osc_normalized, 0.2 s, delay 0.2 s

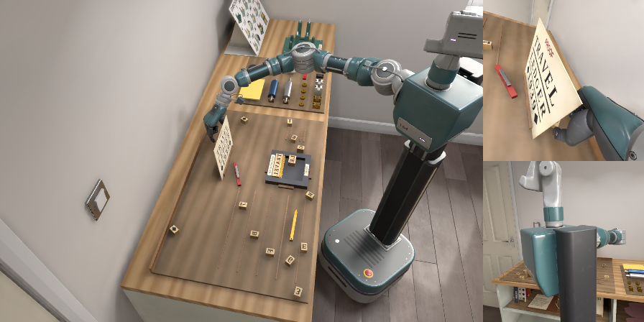R 547 -547 921, -1 21 -98, 100 6 0, 22, tips 15 21 125, 15 73 126, 6 43 74, -10 40 66, -21 39 60. Base. Camera 1071 435 2030, -36 -55 -75, -83 56 -2

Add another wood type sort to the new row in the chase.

[0.001, 0.005, -0.066, 0.000, 0.000, 0.000, 0.61, -0.001, 0.026, 0.000, 0.001, -0.018, 0.000, 0.000, 0.000, 0.000, 0.000, 0.000, 0.000, 0.000, 0.000, 0.000, 0.000, 0.000, 0.000]
